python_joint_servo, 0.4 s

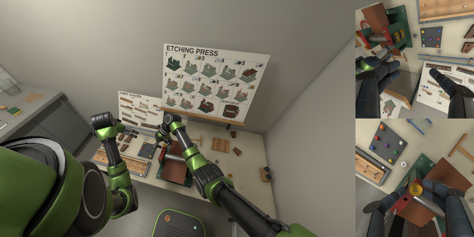R joints -40 36 57 40 -94 90, 492 218 1055, 0 0 -100, 68 -73 0, 33, tips 0 -26 145, 12 25 147, -12 24 146. L joints 35 4 126 0 -100 -128, 457 401 1174, 32 -40 -86, 24 91 -33, 60, tips 0 39 145, 12 -38 146, -12 -37 146. Torso joints 832. Base. Camera 109 23 1833, 62 17 -77, 26 -97 0
right.servo_j([-0.700, 0.636, 1.001, 0.699, -1.649, 1.576])
right.gripper.move(0.033)
right.move_thumb(0.000, -0.026, 0.145)
right.move_index(0.012, 0.025, 0.147)
right.move_middle(-0.012, 0.024, 0.146)
left.servo_j([0.617, 0.067, 2.194, 0.002, -1.751, -2.230])
left.gripper.move(0.060)
left.move_thumb(0.000, 0.039, 0.145)
left.move_index(0.012, -0.038, 0.146)
left.move_middle(-0.012, -0.037, 0.146)
torso.move(0.832)
base.move(0.000, 0.000, 0.000)

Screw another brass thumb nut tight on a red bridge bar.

right.servo_j([-0.700, 0.648, 0.976, 0.700, -1.666, 1.541])
right.gripper.move(0.028)
right.move_thumb(0.000, -0.023, 0.146)
right.move_index(0.012, 0.020, 0.147)
right.move_middle(-0.012, 0.021, 0.147)
